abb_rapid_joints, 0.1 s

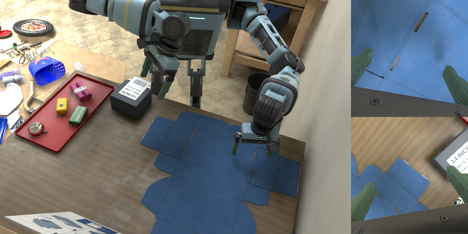R joints 146 15 -102 90 -80 100 -51, 520 -93 220, 20 -33 -92, -86 -52 0, 110. L joints 100 28 -59 67 66 -102 30, 639 253 42, 3 -1 -100, -2 -100 1, 110. Torso joints 396. Base. Camera 1291 -36 906, -68 2 -73, -2 100 5
T_ROB_R: MoveAbsJ [146.4,14.8,-102.2,90.4,-79.5,100.5,-50.6], vmax, fine, tool0;
T_ROB_R: g_MoveTo 110.0;
T_ROB_L: MoveAbsJ [100.0,28.3,-58.9,66.6,65.8,-101.9,29.7], vmax, fine, tool0;
T_ROB_L: g_MoveTo 110.0;
Set_torso [395.7];
Set_base [0.0,0.0,0.0];

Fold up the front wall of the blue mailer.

T_ROB_R: MoveAbsJ [142.3,13.3,-103.4,88.5,-85.0,95.5,-57.3], vmax, fine, tool0;
T_ROB_R: g_MoveTo 107.0;
T_ROB_L: MoveAbsJ [101.6,26.3,-58.4,59.3,63.8,-94.8,19.2], vmax, fine, tool0;
T_ROB_L: g_MoveTo 105.0;
Set_base [0.0,-0.1,0.0];
